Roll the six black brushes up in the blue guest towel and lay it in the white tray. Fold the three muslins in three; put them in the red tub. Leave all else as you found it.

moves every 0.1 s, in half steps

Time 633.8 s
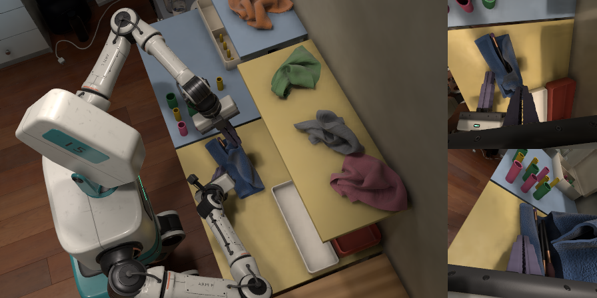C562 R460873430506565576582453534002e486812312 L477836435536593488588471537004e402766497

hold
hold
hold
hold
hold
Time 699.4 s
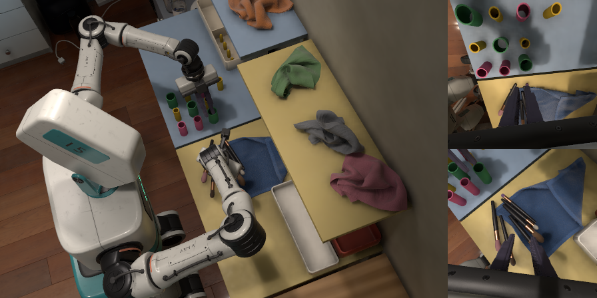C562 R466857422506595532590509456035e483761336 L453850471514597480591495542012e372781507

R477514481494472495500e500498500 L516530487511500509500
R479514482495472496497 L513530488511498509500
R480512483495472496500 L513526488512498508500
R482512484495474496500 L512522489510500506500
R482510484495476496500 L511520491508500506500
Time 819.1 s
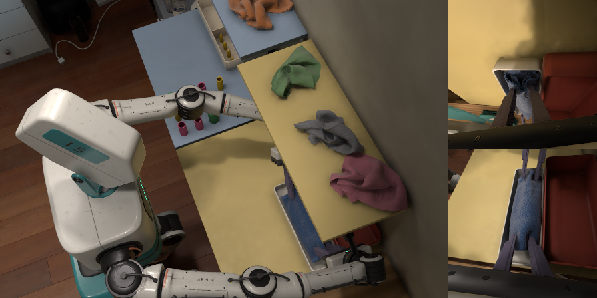C562 R539868357465583543592521534028e490796313 L522867401507576436592520535028e444801451

hold
hold
hold
R500498497501500498500 L499498502498498499500
R501496496504500495500 L497496503497498495500
R502492491506500492500 L496492507495498488500
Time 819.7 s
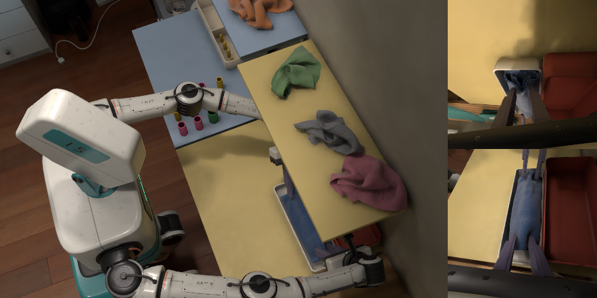C562 R539867357466583545592519534028e490795310 L522867401509575435592519535028e443801455

R502488488509500489500 L494488510493498484500
R502484486512502486500 L491484513491498479500
R503480484514502483500 L490482515489498475500
R501480480516500482500 L489480517492500472500
R500480479517500480500 L486478517495500472500
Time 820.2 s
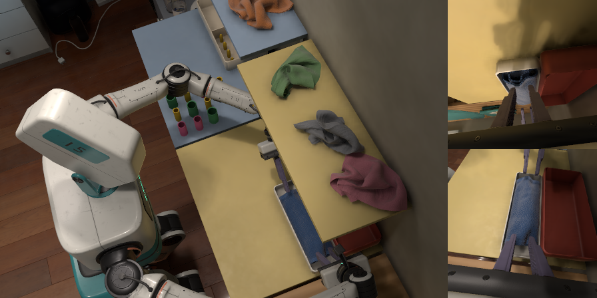C562 R539862352480581555594500535028e486790290 L519862405527566430593499536028e432803474

R495480478517500477500 L481478513501502472500
R491478474517500477500 L475478511501502472500e456492552
R486478473518498479500 L472478508502502473500e454490548
R482480472518498479500 L468482507504502474500
R481482473514498480500 L468482504505502478500
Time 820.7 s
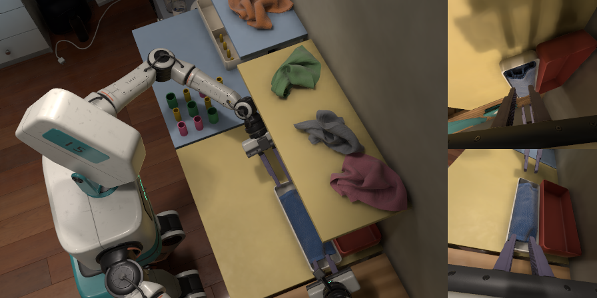C562 R536857345496574567591474534028e474789269 L512856408543559431590474534028e419801488

R481482473511498483500 L469484505506500481500
R481484476512498486500 L472484502506500484500
R483484477510500488500 L473486501506502487500
R484486479508500491500 L476486501506502490500
R484488481506498492500 L477488502505500491500
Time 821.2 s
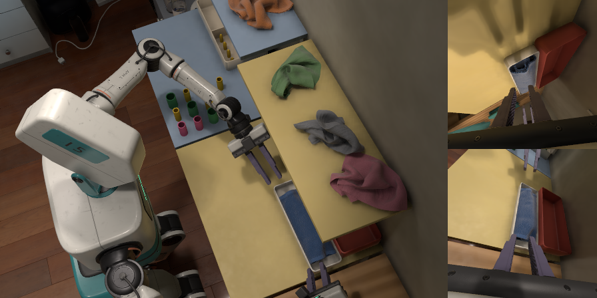C562 R532853339504568573587462532028e463789258 L505852408550556434586461532028e412796495

R485492484505498494500 L479492500502500494500
R486492486504498495500 L482492500501500496500
R489494488504498495500 L484494500501500496500
R491496492 L488494498
R494498495 L491498498501500498500
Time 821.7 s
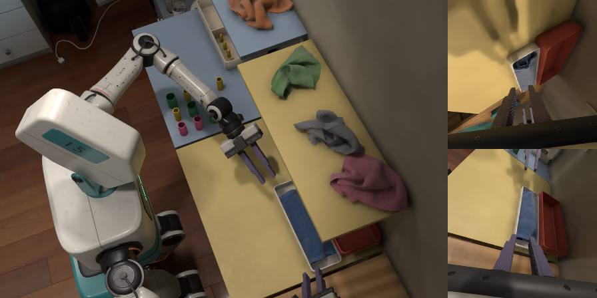C562 R528851335506565576584456531028e458789254 L500850408553555435584457532028e408793497

R497498497
R498498499 L497500500
hold
hold
hold
R497502497495502506500 L494500498506502502500
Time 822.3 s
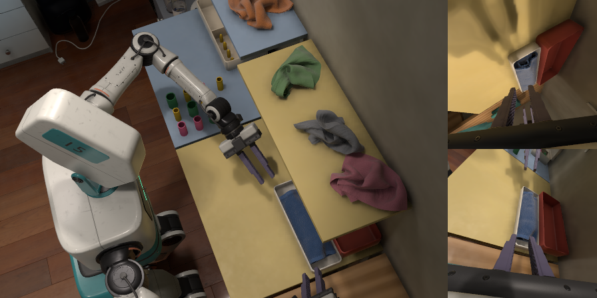C562 R528850335506565576584456531028e458789253 L500850408553555436584456532028e408792497

R494504495487502512500 L487502500513502503500e514458496
R491504495483502514500 L483504499516500506500e515448492
R492504494481504516500 L483504499516500506500e512454492
R491502495480504517500e521484512 L482504500519500506500e511460491
R488502495479504519500e525484516 L480502502520500504500
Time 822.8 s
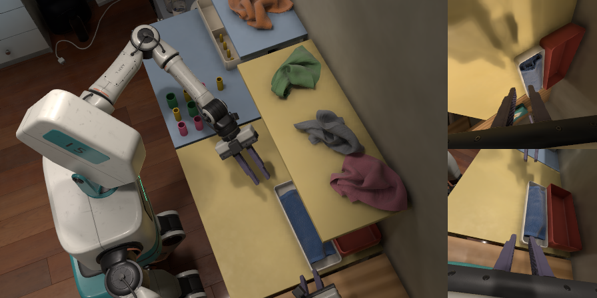C562 R525852333498576565590473534028e461787256 L495851408550566444586456525028e411781496

R488502495478504520500 L479502500519500506500
R485504496478506520500 L479502500520500507500
R485502496478508520500 L479502500522500505500
R484500497479508522500 L477500499522500505500
R483500499478508523500 L477500502522500505500
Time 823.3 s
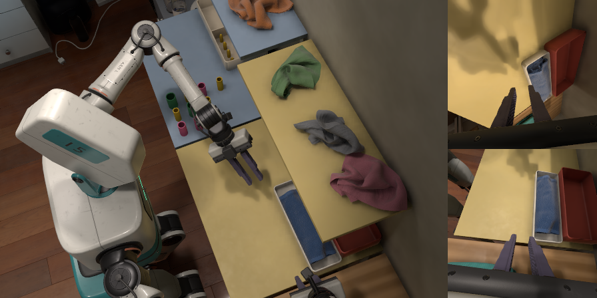C562 R522852332485586549595498531028e467784261 L489851408547578458588456517028e414773492

R482500500478510523500 L479500503525502505500
R480500502481512523500 L476498503525502505500
R480500502482512521500 L475496505523500504500
R479498503480512520500 L475496505523502504500
R478498505482514519500 L476496506526502504500
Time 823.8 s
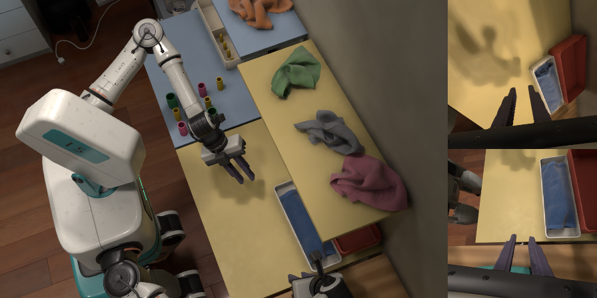C562 R516852333471590534595523519028e473782268 L483850409543587476590457506028e419766487

R478498505483516517500e513484519 L478494505526502504500
R476498506486516517503e510486516 L478492505524502502500e517462465
R477496509487516515500 L476492506523502504500e517462465
R477498509487516512500 L478492507523502504500e517466465
R478498510487516510500 L481490507523502501500
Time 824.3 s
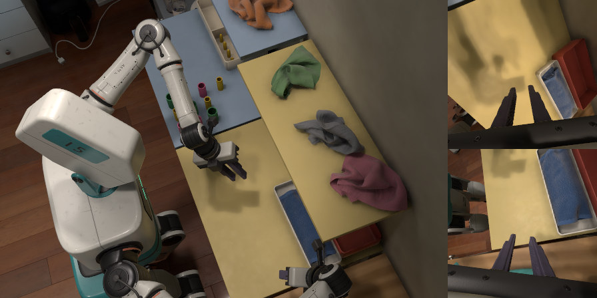C562 R510851334463589526592538499031e476779272 L477848411540591496591459494028e424756477

R477496512488516508500 L479488509523502501500
R477496512490518505500 L479486509523504501500
R477498512490518502500 L482486511521504500503
R480498512492516501500 L484484510520504501500
R480498514494514498500 L485480511520506501500
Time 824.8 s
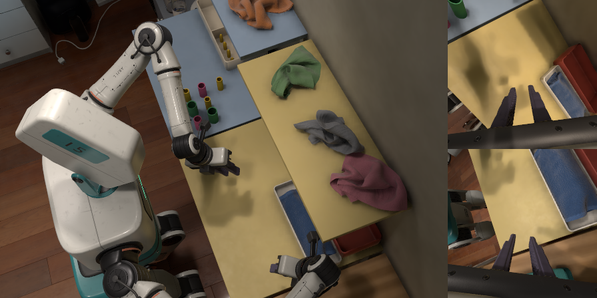C562 R504850338464590523589541481031e475778271 L472845414540591513591462483028e426749469

R479498516495516496500 L484472513519512503500
R479496516495520496503 L484464513519516506504
R478496520498520496500 L484456513519520506500
R478496523498522496504 L484448513518524507500
R476496525500524494500 L483442514518526510500
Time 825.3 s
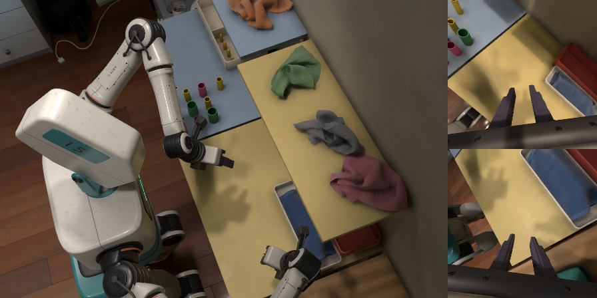C562 R498850343472592526586536463035e471777267 L467834417540589523588470462032e421742467

R477496527501524496500 L484438515518528510500e462468507
R478498526503522497500 L487434515518528507500
R479498524502522494503 L488432514518528507503
R479496524502524494500 L490432515518528507500
R481496523504522495500 L491432513516526506504
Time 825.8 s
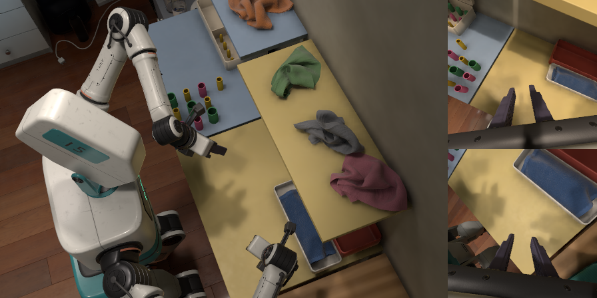C562 R492849350483593532577533445038e468777262 L464816421540588527576485436032e411735470

R482496521503520497500 L494434513514524502500
R483498520501520496500 L498434512513522498500
R486498520501518496500 L502432513512522495500e463484510
R487498515503514497500 L508428515514522493500e460486510
R492498509501508498500 L513424516513524490500e461492514
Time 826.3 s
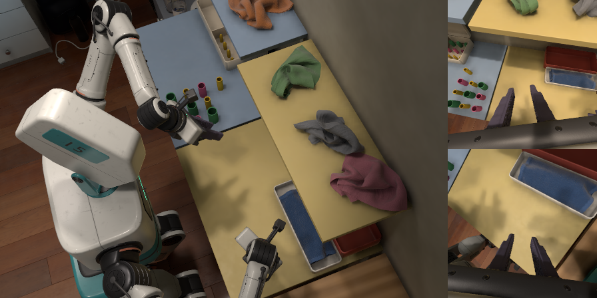C562 R487848355493593536568531433038e466777261 L464797425548583528559493420036e401731474

L517424517513524488503
L521424518513522488500
R500500500500500500500 L524428518512520489500
L527434518511518491500
L527440518509516492500
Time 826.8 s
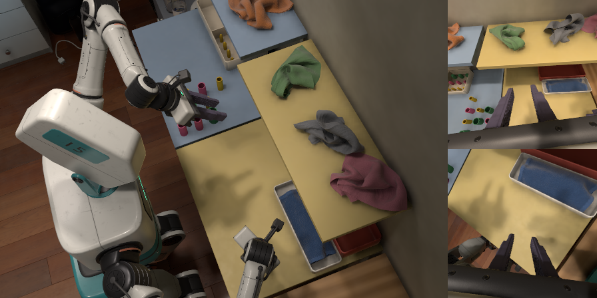C562 R487848355494593536567531432038e466777261 L469777429561575525541497409039e394732479

L525450516508512494500e488500505
L525460516504508495500e492498501
L528468516
L530474517500502500503
L534478519502500501500
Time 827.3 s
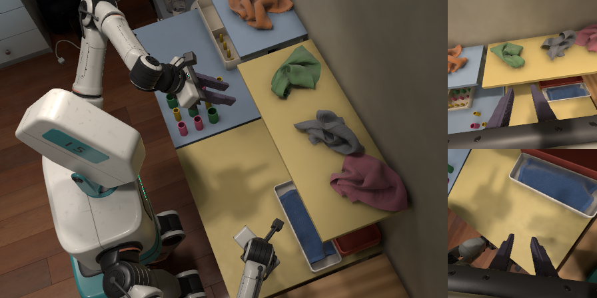C562 R487848355494593536567531432038e466777261 L477766434565572523534499406039e393732480

L534480519
L522488511
hold
hold
hold
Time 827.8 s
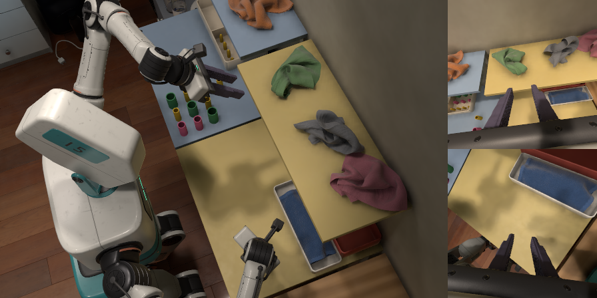C562 R487848355494593536567531432038e466777261 L481763437565573524535500406042e395732479

hold
hold
L516494509
L534488519
L543486521500500503500
L541488519
